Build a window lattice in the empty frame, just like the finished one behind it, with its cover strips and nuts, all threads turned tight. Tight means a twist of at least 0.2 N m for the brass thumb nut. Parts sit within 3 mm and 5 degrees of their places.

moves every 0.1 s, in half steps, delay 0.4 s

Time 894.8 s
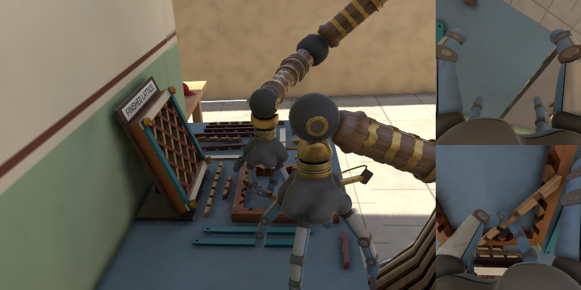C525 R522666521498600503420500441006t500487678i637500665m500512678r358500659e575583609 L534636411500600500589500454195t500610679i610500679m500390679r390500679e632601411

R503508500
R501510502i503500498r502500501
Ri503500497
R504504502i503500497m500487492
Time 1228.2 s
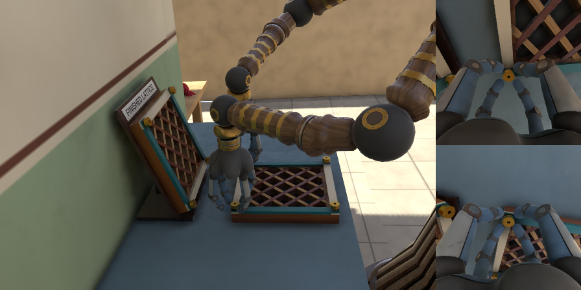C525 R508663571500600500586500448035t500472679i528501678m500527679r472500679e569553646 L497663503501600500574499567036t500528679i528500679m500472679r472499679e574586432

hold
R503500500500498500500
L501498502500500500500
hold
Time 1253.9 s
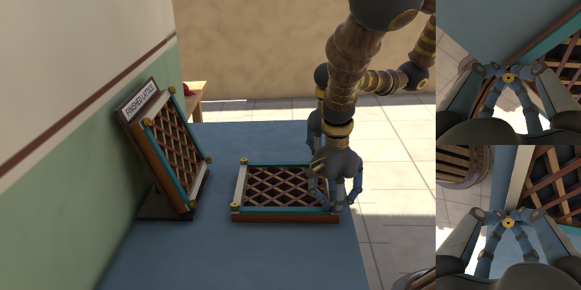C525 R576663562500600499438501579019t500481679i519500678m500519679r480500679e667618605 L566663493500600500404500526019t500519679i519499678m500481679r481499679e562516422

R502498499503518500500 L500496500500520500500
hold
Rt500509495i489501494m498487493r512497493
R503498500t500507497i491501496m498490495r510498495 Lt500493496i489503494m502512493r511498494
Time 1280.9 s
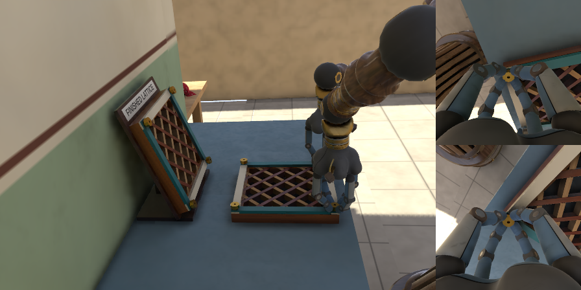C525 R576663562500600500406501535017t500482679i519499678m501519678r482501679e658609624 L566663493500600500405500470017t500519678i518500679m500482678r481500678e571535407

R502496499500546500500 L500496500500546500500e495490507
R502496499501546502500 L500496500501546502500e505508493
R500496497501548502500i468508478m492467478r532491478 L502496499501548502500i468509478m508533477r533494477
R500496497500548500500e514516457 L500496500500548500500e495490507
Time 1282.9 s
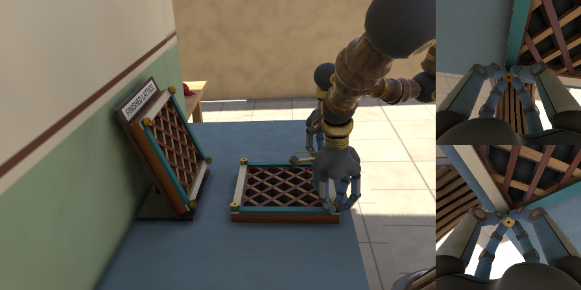C525 R576663561501600500486500599017t500482678i519497678m503519678r482503679e670621596 L566663493500600500429500571017t500519679i518498678m497482678r481502678e567529411

Rt501523485r533484476 L500496500500516500500t498477486
Rt501523485i469514478 L502496499500528500500t498477485
Rt501523485m486467476 L502496499500532500500t498477486m513533476
Rt501523485 L502496499500530500500t498477486
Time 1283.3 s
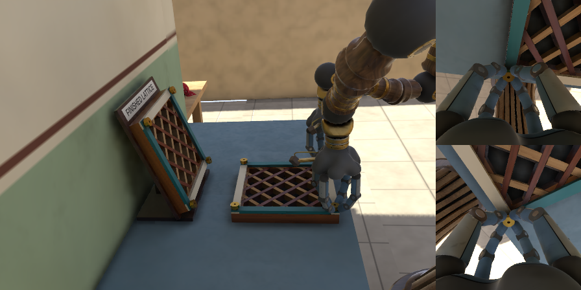C525 R576663561500600500487500599017t500482678i519498678m503519678r482502679e671621596 L566663493500600500430500571017t500519678i518500678m498482678r481501678e567529411

Rt502523485 L502496499500522500500t498477486
Rt502523485r533486476 Lt498477486m514533476
Rt502523485 Lt498477486
Rt502523485i469511478r533487476 Lt498477486
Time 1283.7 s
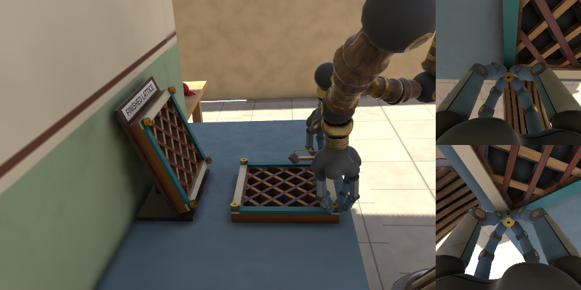C525 R576663561500600500487500599017t500482678i519500678m502519678r482501679e671621596 L566663493500600500443500582017t500519678i518500678m498482678r481501678e566526413

Rt501518490i476503485m494473483r527495483 Lt499482489i474506483m507527482r527494482
Rt500506497i491503496m496491496r509496496 Lt500494497i491504495m504509495r509496495
Rt500499500i501500500m500501500r499500500 Lt500501500i501500500m500499500r500499500
Ri501501500 Lt500501500m501499500r499499500
Rt500499499i501501499m499501499r499499499 L503498500t500501500i502501500m502499500r499499500
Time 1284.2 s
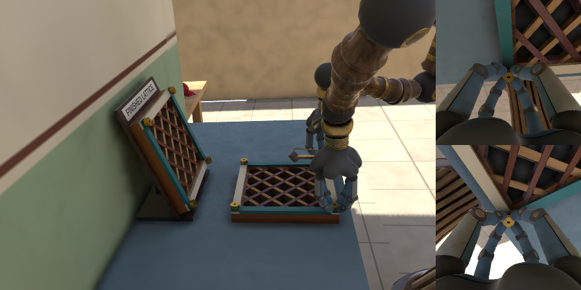C525 R576663561500600500487500599018t500482679i519501678m501519679r481500679e671621596 L566663493500600500447500585017t500519679i518500678m498482678r481501679e566526413

Rt500498499i502501499m499501499r499499499 Lt500502499i502501499m502498499r499499499
Rt500494499i506500499m499505499r495499499 Lt500505499i507501499m502495499r496498499
Rt500491500i509500500m498509499r490499499 Lt500509499i509501500m502490499r491498499
Rm499508500r492499500 Lt500507500i508500501m501492501r492499500
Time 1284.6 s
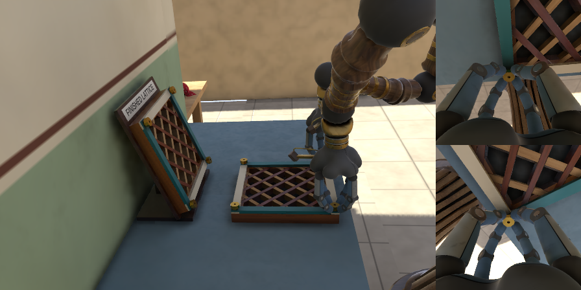C525 R576663561500600500488500599022t500480679i521500679m502522679r479501680e671621595 L566663493500600500448500586022t500521679i520499679m497479679r478502679e566525414

Rt500496501m499504501 Lr496499501
Ri501499501r499500501 Lt500500501m500499501
hold
hold
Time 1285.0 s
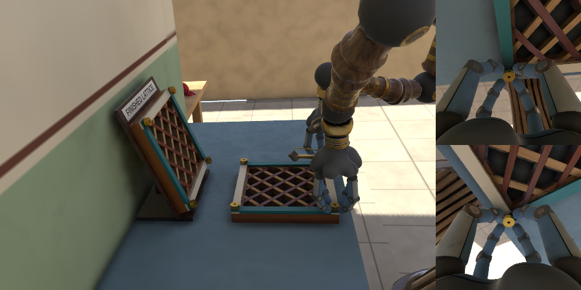C525 R576663561500600500488500599038t500471678i528501678m500529678r471500678e671621595 L566663493500600500449500586038t500529678i528500678m500471678r471500678e566525414

hold
R503490500500488500500 L503492500500486500500
R501480502500472500500 L501484502500470500500
R490474503500454500500e459482554 L496474501500450500500
R474470506500436500500e435470576 L488470502498432501500
R452480508500420500500e417456585 L471478506498416501500
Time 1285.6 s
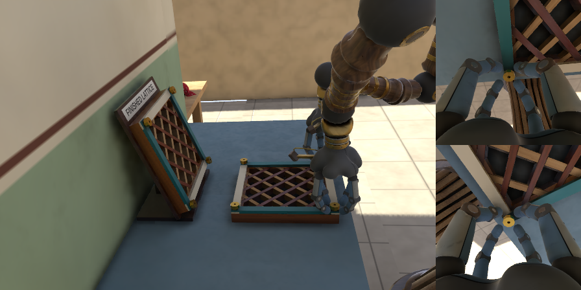C525 R576662561500600500484500599040t500470679i529500679m500530679r470500679e670620596 L566662493501600500445500584039t500529679i529500679m500470679r470500679e566525413

R436492510499410498500e404444585 L455488508500406500500
R429498511497404500500e402434579 L448496509500402500500
R426498511497400500500e406430568 L447498507501400502500
R428498512498400501500e410426558 L447498507500398503500
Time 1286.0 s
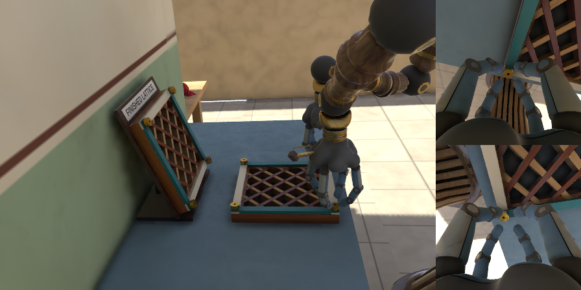C525 R570657562500600501441499581040t500470679i529500679m500530679r470500679e657614611 L562657493500600500412500547039t500529679i529500679m500470679r470500679e569529408

R428498512498400501500e416426545 L447500507498398501500
R428498512497402500500e421426533 L449500508500400500500
R430500513497404500500e426428524 L449500508501402502500
R432500511497406503500e432432514 L449498508500404503500
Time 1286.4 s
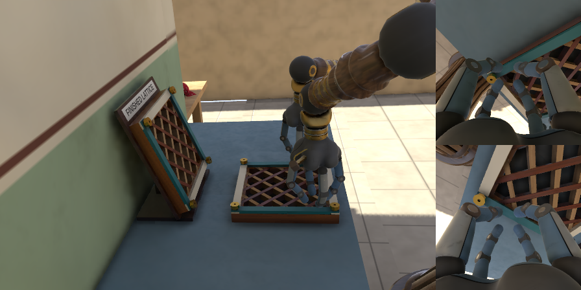C525 R554657564501600501402500518040t500470679i529500679m500530679r470500679e636599626 L550657495500600500404500471039t500529679i530500679m500470679r470500679e572538405

R432498511498408501500e437438505 L452498508498406501500
R435498512498412501500e441442497 L455498508498408501500
R439498511498416501500e447446492 L455500508500412503500
R442498511498418501500e450450486 L457500507501414502500
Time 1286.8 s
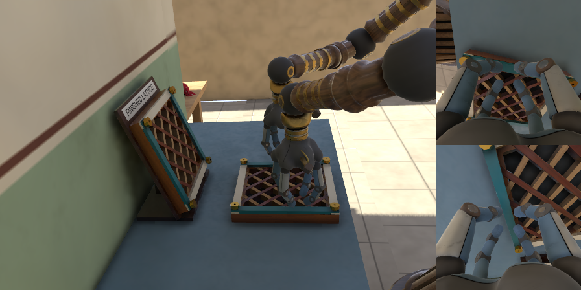C525 R538657567501600500416501446040t500470679i529500679m500530679r470500679e619583632 L538657497501600500451500413039t500529679i530500679m500470679r470500679e574547407

R442498511498418501500 L458500506501416502500
R442498508498420501500 L455498505498416501500e499524527
R447500507500426503500 L452498508498408501500e495520532
R452500508500434503500 L448498509500402503500e496522537
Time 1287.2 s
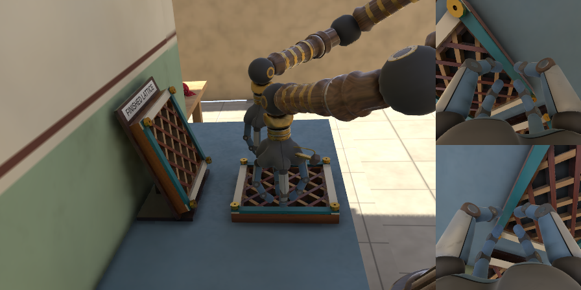C525 R523657569501600500466500406040t500470679i529500679m500530679r470500679e606570630 L528657499501600500518500402039t500529679i530500679m500470679r470500679e575554411

R465500508500448503500 L449500508500398503500e496524539
R480502504500466503500 L448498509501398502500e494520541
R491504502501482502500 L449498508501400502500e493518545
L449498508498400501500e492514548
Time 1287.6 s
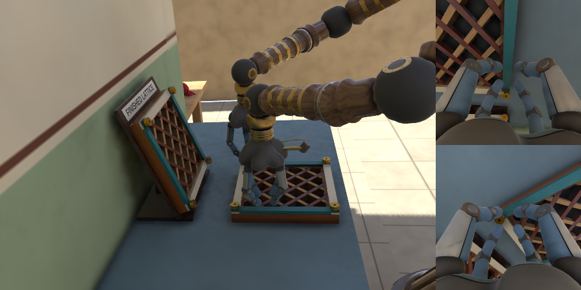C525 R511657571501600500523500403040t500470679i529500679m500530679r470500679e597563624 L516657500501600500578499437039t500529679i530500679m500470679r470500679e575559418

L455502508498410501500e492512548
L464502506500426503500e493508539
L474500503500446503500e494504528
L484502503500464503500
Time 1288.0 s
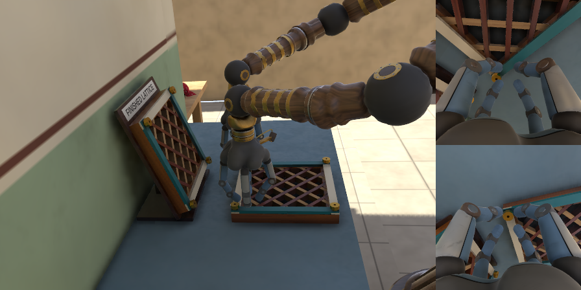C525 R507658572500600500539500408040t500470679i529500679m500530679r470500679e595561622 L504657502501600500599499511039t500529679i530500679m500470679r470500679e573563427

L493502501500482503500
hold
R503498500
L503498500
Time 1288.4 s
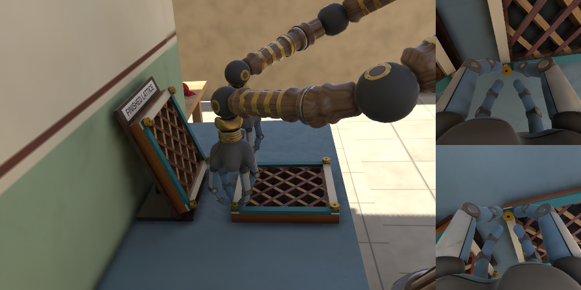C525 R508658572500600500539500408040t500470679i529500679m500530679r470500679e596561622 L498657503501600500585499553039t500529679i530500679m500470679r470500679e572565433

hold
L503498500500500500500
hold
hold
